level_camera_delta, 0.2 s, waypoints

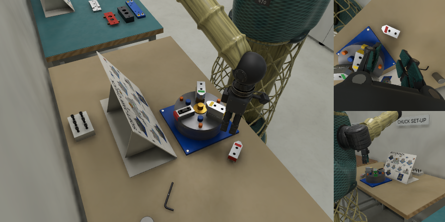R 221 645 503, 0 100 0, -42 0 -91, 50. Base. Camera 832, 1 76 65, 100 -1 0

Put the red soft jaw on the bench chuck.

R527579452499377501500 B500500501
